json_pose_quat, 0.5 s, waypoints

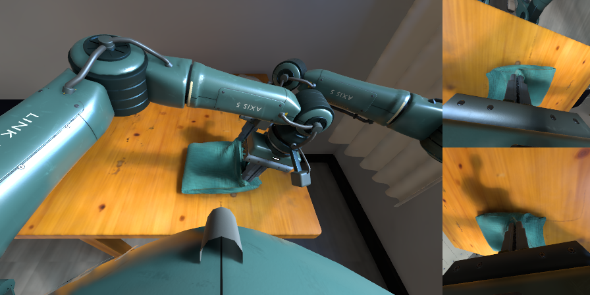R 495 -67 824, 0 40 -92, 1 -92 -40, 3. L 359 -67 824, -1 39 -92, 0 92 39, 2. Base. Head 0 48. Camera 108 0 1207, 67 0 -74, 0 -100 0
{"right": {"position": [0.495, -0.067, 0.824], "rotation": [0.202, -0.979, -0.006, -0.004], "gripper": 0.003}, "left": {"position": [0.359, -0.067, 0.824], "rotation": [0.003, -0.001, -0.980, -0.201], "gripper": 0.002}, "base": [0.000, 0.000, 0.000], "head": [0.000, 0.837]}

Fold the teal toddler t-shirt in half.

{"right": {"position": [0.496, -0.076, 0.794], "rotation": [0.219, -0.976, -0.006, -0.004], "gripper": 0.004}, "left": {"position": [0.359, -0.077, 0.793], "rotation": [0.003, -0.001, -0.976, -0.218], "gripper": 0.003}}
